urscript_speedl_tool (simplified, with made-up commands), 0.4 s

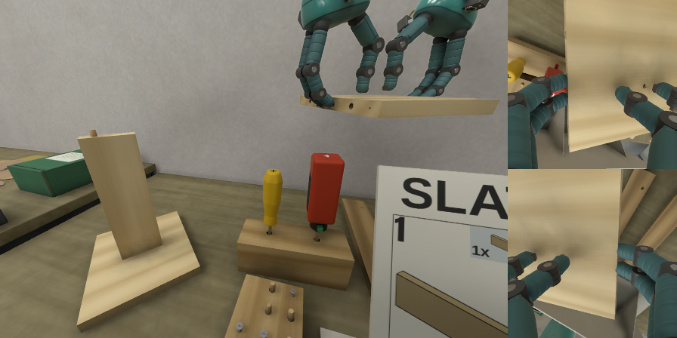R 258 -12 335, -29 95 -6, 94 30 19, 50, tips 0 -34 145, 12 33 146, -12 33 147. L 139 -9 309, 30 95 7, 93 -31 20, 50, tips 0 34 146, 12 -33 147, -12 -33 147. Base. Head 0 22. Camera 1068, 0 38 93, 100 0 0

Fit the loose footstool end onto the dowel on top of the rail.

right: speedl(in_tool([0.000, 0.000, 0.000, 0.00, 0.00, 0.00]), a=5)
right: rq_move(184)
right: set_thumb([0.000, 0.000, 0.000])
right: set_index([0.000, 0.000, 0.000])
right: set_middle([0.000, 0.000, 0.000])
left: speedl(in_tool([0.000, 0.000, 0.000, 0.00, 0.00, 0.00]), a=5)
left: rq_move(185)
left: set_thumb([0.000, 0.000, 0.000])
left: set_index([0.000, 0.000, 0.000])
left: set_middle([0.000, -0.005, 0.001])
set_base([-0.038, 0.169, 0.263])
set_head([0.00, 0.00])
